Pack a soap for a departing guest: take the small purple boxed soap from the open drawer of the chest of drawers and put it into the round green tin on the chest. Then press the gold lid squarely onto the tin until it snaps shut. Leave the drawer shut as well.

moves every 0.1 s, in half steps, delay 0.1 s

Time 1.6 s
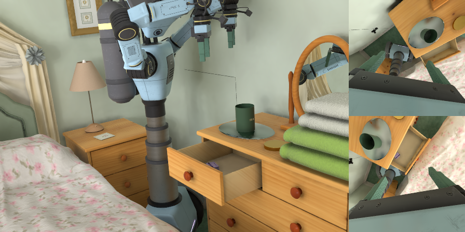C516 R524547631501600500478500402110e451508624 L561547710500600501477500403110e539507780

hold
R499500498
R496504493502504499500
R492510486506510498500
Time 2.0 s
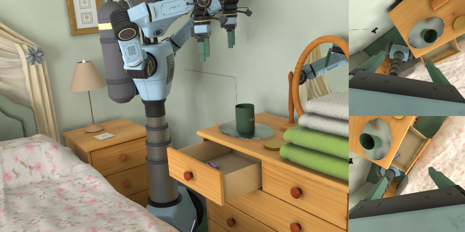C516 R524547631501600500478500402110e451508624 L561547710500600501477500403110e539507780

R489516476508516500500e485516490
R485522467512522499500e478520487
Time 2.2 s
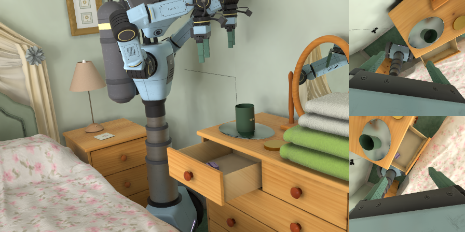C516 R523548630501600502474502403110e450509623 L561547710500600500477500403110e539507780

R481530460516528498500e472528483
R475540455520532499500e469538477
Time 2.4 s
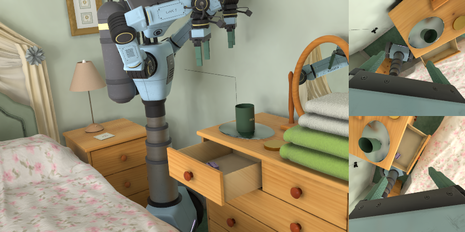C516 R522550626502600506467506406110e448511621 L561547710500600500477500403110e539507780

R473552453523536500500e470548475
R473562455526538503500e470556475
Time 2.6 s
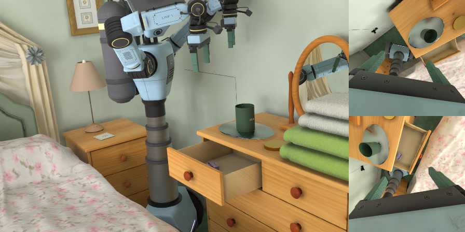C516 R519554621504599514456514411110e445516619 L561547710500600500477500403110e539507780

R477572461528538505500e474562474
R479582468531538506500e479566475
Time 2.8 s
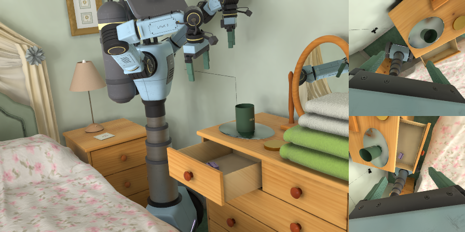C516 R516561616506597523444522420110e441522616 L561547710500600500477500403110e539507780

R484592478533538508500e483572476
R489598491534536511500e490578478
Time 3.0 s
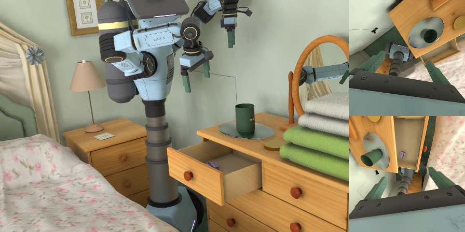C516 R514570612508594533432529433110e439529613 L561547710500600500477500403110e539507780

R497602503533532514500e501578479
R502604516534528518500e509582481
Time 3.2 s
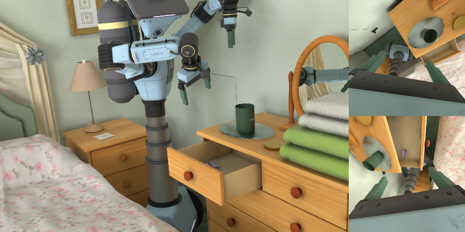C516 R513581611510589544423535447110e438538611 L561547710500600500477500403110e539507780

R507602525532524518500e517574485
R514600536529520521500e524570489
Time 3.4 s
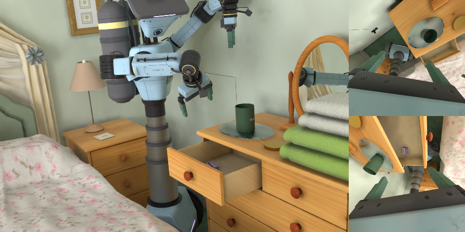C516 R513592612510583555415536461110e438547609 L561547710500600500477500403110e539506780

R516590543527516522500
R517582549524512520500
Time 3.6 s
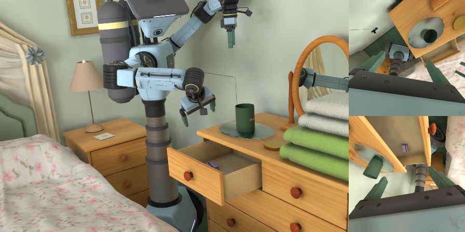C516 R515603616508577563410533472110e441554607 L561547710500600501477500403110e539507780

R518574551520508521500e536558496
R520562551516504521500e539544500
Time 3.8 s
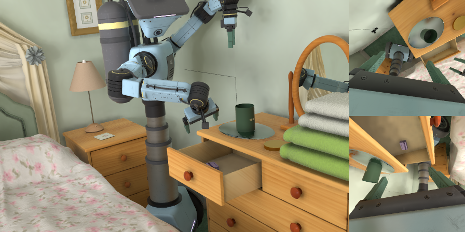C516 R517612621505571570406528479110e444562607 L561547710500600500477500403110e539507780

R519550547511502518500e535530501
R512546542509502516500e532528502
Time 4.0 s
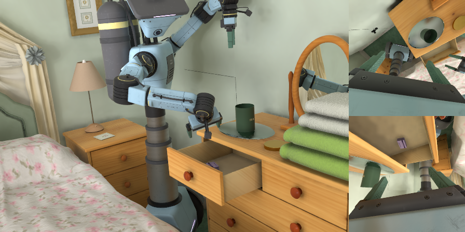C516 R518618626502567574404523482110e449567607 L561547710500600501477500403110e539507780

R509534535508502512500e523520502
R507526527505500511500e521516502
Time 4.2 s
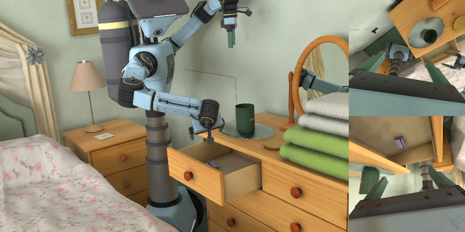C516 R521624632497564577403516483110e452570607 L561547710500600501477500403110e539507780

R507516519
R505508509501500504500
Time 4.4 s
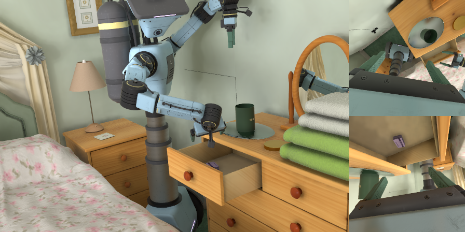C516 R521627635494562578402512484110e455572607 L561547710500600501477500403110e539507780

hold
R500500500
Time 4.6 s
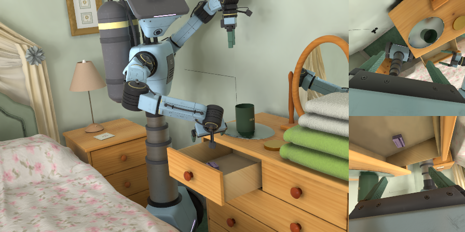C516 R522628636494562579402511484110e456573608 L561547710500600500477500403110e539507780

hold
hold
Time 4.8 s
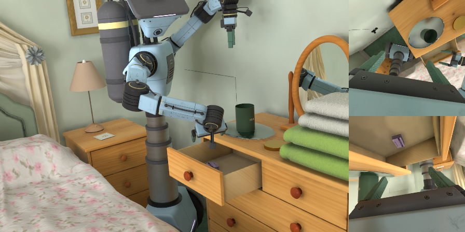C516 R522628636493561579402510484110e456573608 L561547710500600501477500403110e539507780

R501518504500500500460
R504538507500500500460
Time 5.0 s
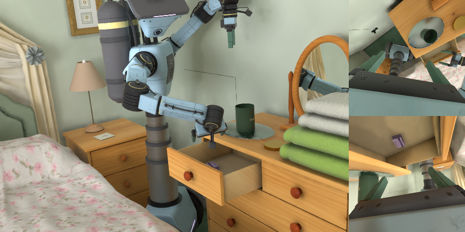C516 R522628636493561579402510484110e456573608 L561547710500600500477500403110e539507780

R508554512500502500460
R510566514500502500469
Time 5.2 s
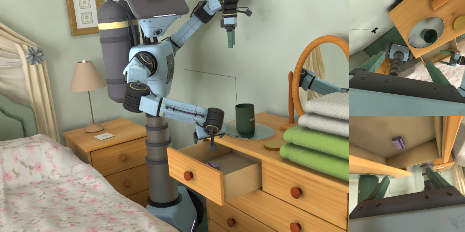C516 R522632637493561579402510484090e457575608 L561547710500600500477500403110e539507780

R512576515
R513582517
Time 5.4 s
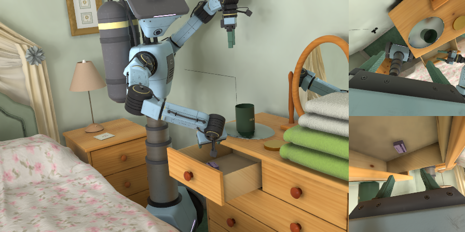C516 R523639638494561579402510485062e459578609 L561547710500600500477500403110e539507780

R513578517
R513570517e529534515
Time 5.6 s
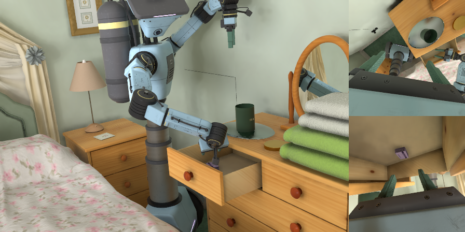C516 R525648640494561579402510485059e462583611 L561547710500600500477500403110e539507780

R513558517
R515548517
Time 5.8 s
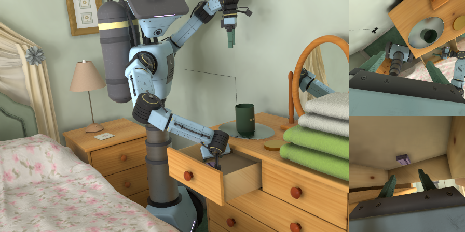C516 R526656642494561579402510485059e465587613 L561547710500600500477500403110e539507780

R511540516
R509530512
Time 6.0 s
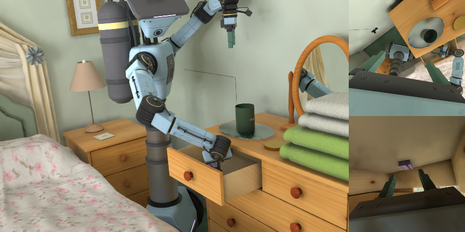C516 R528660644494561579402510485059e468591614 L561547710500600501477500403110e539507780

R506516507
hold
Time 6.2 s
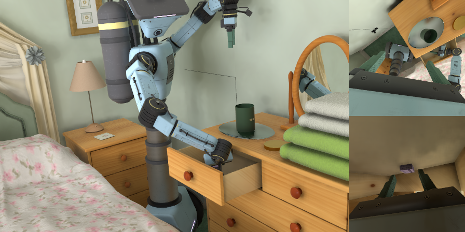C516 R529665645494561579402510485059e470593616 L561547710500600500477500403110e539507780

hold
hold
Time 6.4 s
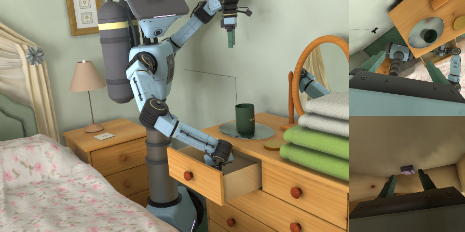C516 R529666646494561579402510485059e470593616 L561547710500600500477500403110e539507780

R499508511
R498518523
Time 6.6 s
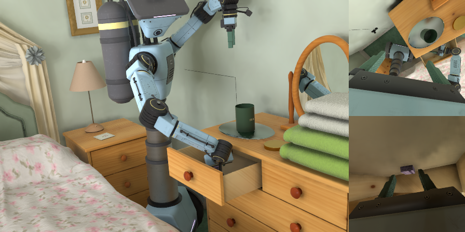C516 R529666646494561579402510485059e470593616 L561547710500600501477500403110e539507780

R494520533500498500500
R492516533500498500497
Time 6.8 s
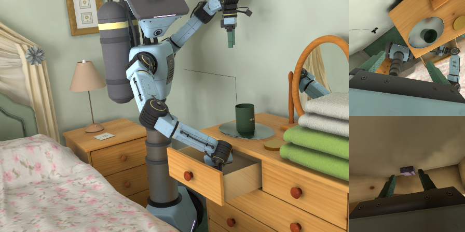C516 R529668648494561579402510485059e470594616 L561547710500600501477500403110e539507780

R493512529
R493510527500500500497
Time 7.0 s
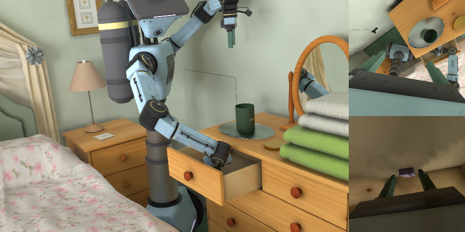C516 R528669652493561579402510484056e470595617 L561547710500600501477500403110e539507780

R494506522
R496504516
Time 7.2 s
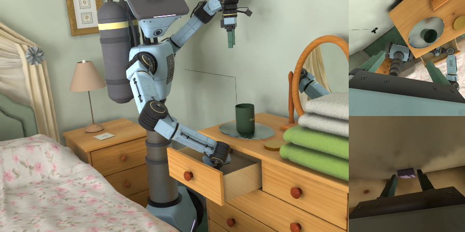C516 R528671655493561579402510484053e469596617 L561547710500600501477500403110e539507780

hold
hold
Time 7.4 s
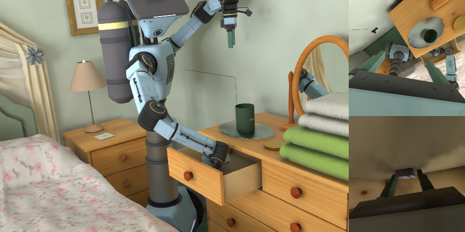C516 R527671657493561579402510484053e469596617 L561547710500600501477500403110e539507780

R500500500500500500496
hold
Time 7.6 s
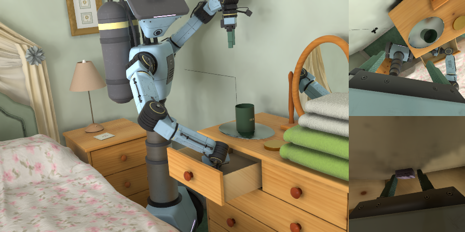C516 R527671657493561579402510484053e469596617 L561547710500600501477500403110e539507780

R500500500499500498496
hold
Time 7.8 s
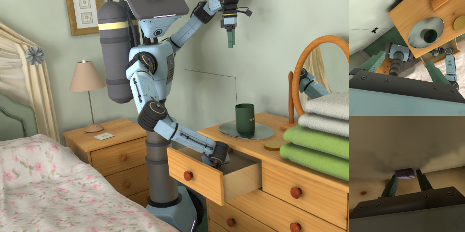C516 R527671657493561579402510484049e469596617 L561547710500600501477500403110e539507780

R500500500500500500496
R500500500
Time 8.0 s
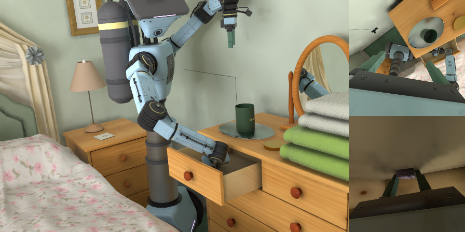C516 R527671657494562579402511484045e468596617 L561547710500600501477500403110e539507780

R500500500500500500496
hold
